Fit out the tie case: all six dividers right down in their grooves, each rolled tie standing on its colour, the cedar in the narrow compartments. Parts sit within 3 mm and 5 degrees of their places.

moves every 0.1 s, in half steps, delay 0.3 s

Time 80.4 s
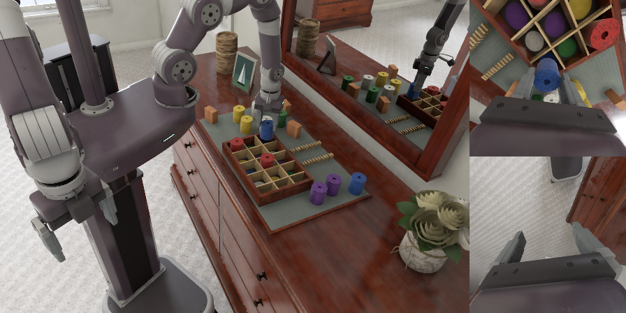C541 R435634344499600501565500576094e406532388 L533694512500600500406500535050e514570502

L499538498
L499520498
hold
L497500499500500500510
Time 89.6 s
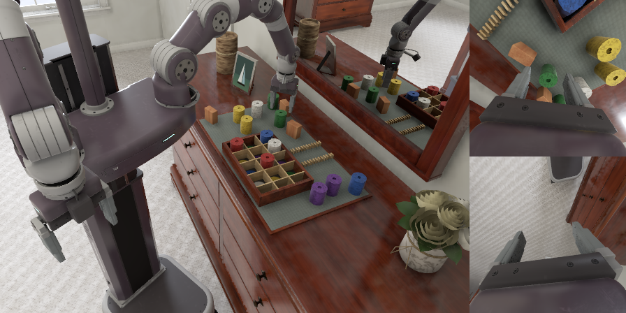C541 R435634344499600501565500576094e406532388 L550693544499600499408500538066e515581515

L499518503
hold
hold
hold
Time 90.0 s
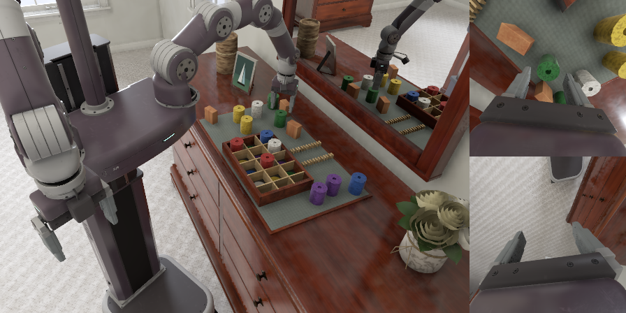C541 R435634344499600501565500576094e406532388 L552699550499600499408500538066e516590520

hold
L500514500
L499530498
L499538498
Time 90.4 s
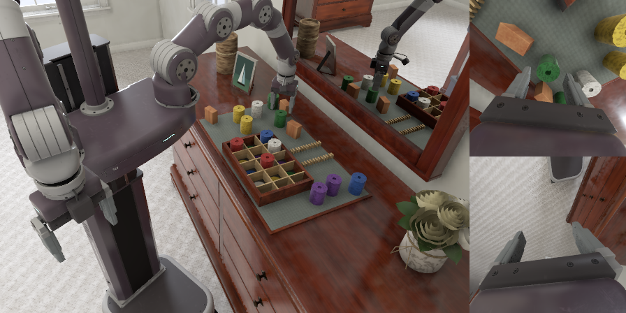C541 R435634344499600501565500576094e406533388 L552699550500600500408500538066e516590520

L499532498
L499520498
hold
hold
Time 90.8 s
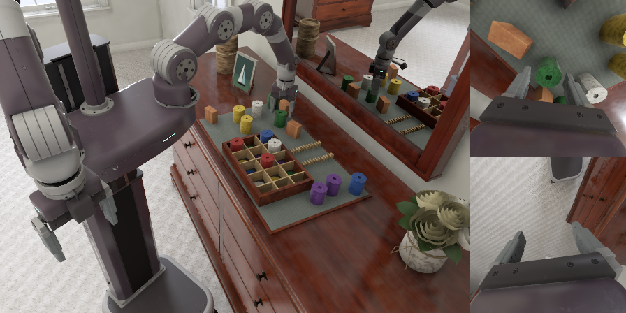C541 R435634344499600501565500576094e406532388 L552706550499600499408500538066e517595521

L497496499501500497478
hold
L497498499500500500500
hold
